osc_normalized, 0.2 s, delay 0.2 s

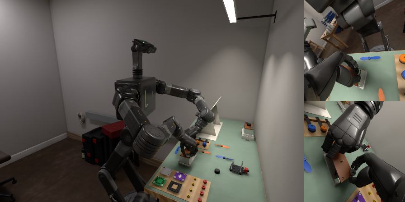R 343 -89 927, 0 -1 -100, 92 40 0, 24, tips 15 27 124, 24 65 125, 7 66 126, -10 43 56, -22 42 51. L 331 21 928, 0 1 -100, 88 48 0, 25, tips 16 -25 124, 24 -64 126, 6 -66 125, -10 -42 56, -22 -42 51. Base. Camera 437 -945 1463, -34 91 -25, 94 35 0

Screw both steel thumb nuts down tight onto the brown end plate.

[-0.003, 0.003, 0.004, -0.003, 0.005, 0.435, 0.48, 0.000, 0.000, 0.000, 0.000, 0.009, -0.001, 0.000, 0.000, 0.000, 0.000, -0.007, 0.026, 0.000, -0.002, 0.016, 0.002, 0.002, 0.000, -0.004, -0.006, 0.437, 0.45, -0.006, 0.000, 0.002, 0.000, 0.000, 0.000, 0.000, 0.000, 0.000, 0.000, 0.003, 0.018, -0.003, -0.004, 0.014, 0.000, 0.000, 0.000]
